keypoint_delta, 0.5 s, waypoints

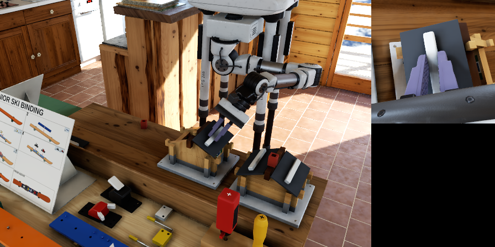R 96 615 934, -61 70 -36, -77 -43 48, 15. Base. Camera 750, 0 52 86, 100 0 0

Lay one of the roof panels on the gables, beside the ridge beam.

R499508502490493504512506489
